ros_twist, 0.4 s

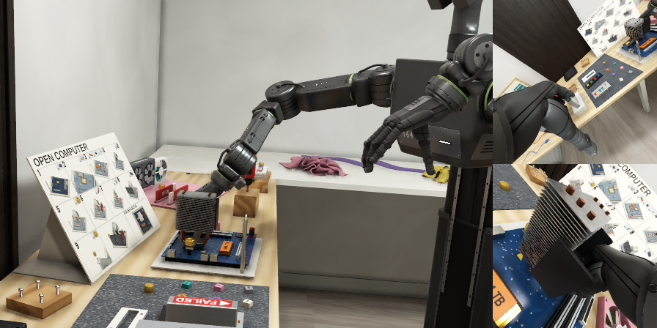R 551 -334 62, 1 0 -100, 95 -33 1, 7, tips 15 26 105, 13 54 105, 6 37 58, -8 35 53, -18 33 48. L 494 294 351, 0 0 -100, -87 50 0, 81, tips 13 10 103, 18 -89 104, 3 -90 105, -11 -90 102, -24 -88 86. Base. Camera 1113 924 513, -47 -86 -20, -88 47 6

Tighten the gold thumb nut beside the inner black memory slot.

right_twist: {linear: {x: 0.000, y: 0.000, z: 0.000}, angular: {x: 0.00, y: 0.00, z: 0.00}}
right_gripper: {position: 0.013}
right_thumb: {thumb_x: -0.027, thumb_y: -0.026, thumb_z: 0.007}
right_index: {index_x: 0.016, index_y: 0.025, index_z: 0.007}
right_middle: {middle_x: 0.000, middle_y: 0.000, middle_z: 0.000}
right_ring: {ring_x: 0.000, ring_y: 0.000, ring_z: 0.000}
right_little: {little_x: 0.000, little_y: 0.000, little_z: 0.000}
left_twist: {linear: {x: 0.000, y: 0.000, z: 0.000}, angular: {x: 0.00, y: 0.00, z: 0.00}}
left_gripper: {position: 0.081}
left_thumb: {thumb_x: 0.000, thumb_y: 0.000, thumb_z: 0.000}
left_index: {index_x: 0.000, index_y: 0.000, index_z: 0.000}
left_middle: {middle_x: 0.000, middle_y: 0.000, middle_z: 0.000}
left_ring: {ring_x: 0.000, ring_y: 0.000, ring_z: 0.000}
left_little: {little_x: 0.000, little_y: 0.000, little_z: 0.000}
cmd_vel: {linear: {x: 0.000, y: 0.000}, angular: {z: 0.000}}
